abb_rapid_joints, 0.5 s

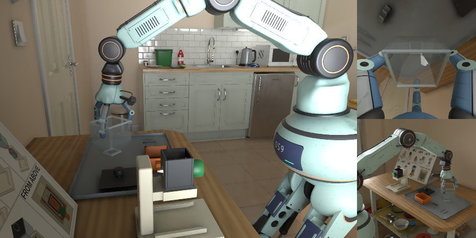R joints 10 50 65 -5 51 -21, 639 -136 99, 10 -10 -99, 97 24 7, 98, tips 0 -61 146, 51 31 146, -43 25 146. Torso joints 282. Base. Camera 598 689 361, -22 -93 -28, -97 22 1
MoveAbsJ [9.9,49.8,65.0,-4.6,51.5,-20.5], vmax, fine, tool0;
g_MoveTo 98.0;
Set_thumb [0.0,-61.3,146.4];
Set_index [51.0,31.3,146.4];
Set_middle [-43.0,25.2,146.2];
Set_torso [282.5];
Set_base [0.0,0.0,0.0];

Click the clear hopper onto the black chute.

MoveAbsJ [9.1,46.1,66.7,-4.5,53.4,-21.4], vmax, fine, tool0;
g_MoveTo 83.0;
Set_thumb [0.0,-30.2,143.6];
Set_index [12.7,7.1,138.3];
Set_middle [-7.7,4.8,134.3];
